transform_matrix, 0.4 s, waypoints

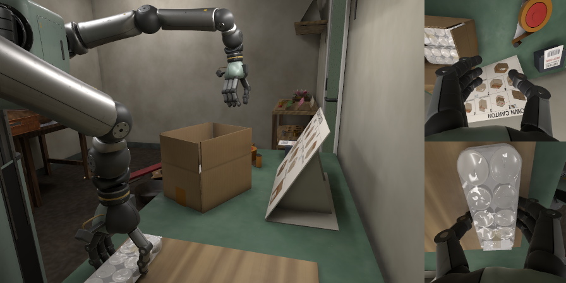R 327 -401 30, 0 0 -100, -87 49 0, 73, tips 0 -48 145, 23 43 147, 0 43 147, -23 43 147. L 731 101 294, 8 -10 -99, 83 56 1, 48, tips 0 34 145, 23 -32 147, 0 -32 147, -23 -32 146. Base. Camera 429 -936 427, 17 95 -26, 98 -19 -3
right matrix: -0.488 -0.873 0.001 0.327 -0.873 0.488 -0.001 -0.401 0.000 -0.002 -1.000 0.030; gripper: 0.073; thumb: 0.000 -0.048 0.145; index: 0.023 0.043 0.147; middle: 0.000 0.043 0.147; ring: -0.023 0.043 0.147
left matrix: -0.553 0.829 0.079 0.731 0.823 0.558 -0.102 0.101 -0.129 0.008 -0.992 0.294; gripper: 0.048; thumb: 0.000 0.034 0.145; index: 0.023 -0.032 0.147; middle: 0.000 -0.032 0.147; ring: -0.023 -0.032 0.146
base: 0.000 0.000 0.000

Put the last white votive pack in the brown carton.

right matrix: -0.515 -0.857 0.000 0.342 -0.857 0.515 -0.008 -0.378 0.006 -0.004 -1.000 0.114; gripper: 0.058; thumb: 0.000 -0.021 0.141; index: 0.023 0.026 0.145; middle: 0.000 0.027 0.145; ring: -0.023 0.026 0.145
left matrix: -0.553 0.830 0.079 0.731 0.823 0.558 -0.103 0.102 -0.130 0.008 -0.992 0.295
